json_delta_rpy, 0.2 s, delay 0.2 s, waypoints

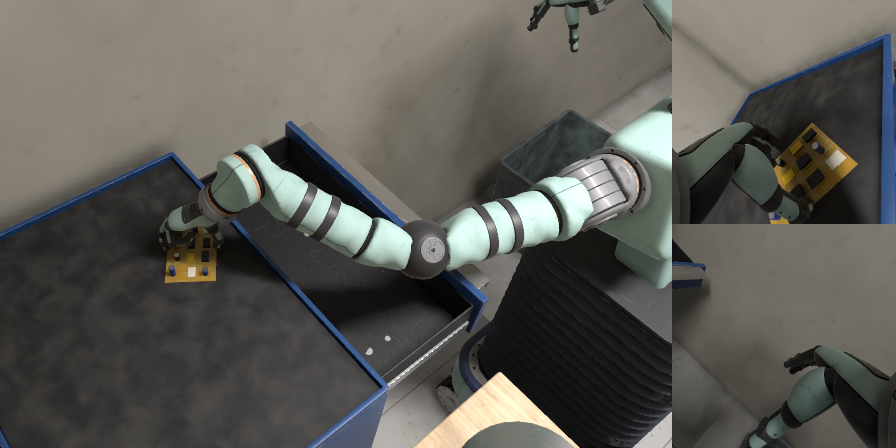R 368 3 1127, -7 0 -100, 100 0 -7, 81, tips 13 -10 103, 18 89 104, 3 90 105. L 453 780 979, 1 0 -100, -56 -83 0, 46, tips 12 1 102, 13 -79 103, 5 -37 62. Camera -149 1050 1824, 45 -45 -77, -64 -76 7

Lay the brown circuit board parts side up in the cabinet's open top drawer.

{"right": {"position": {"x": 0.4, "y": -0.2, "z": 0.7}, "rotation": {"roll": 0.0, "pitch": -0.2, "yaw": 0.0}}, "left": {"position": {"x": 0.0, "y": -0.1, "z": -11.3}, "thumb": {"thumb_x": 0.0, "thumb_y": 0.1, "thumb_z": 0.0}, "index": {"index_x": 0.1, "index_y": -1.5, "index_z": -0.7}, "middle": {"middle_x": 0.0, "middle_y": 0.0, "middle_z": 0.1}}}
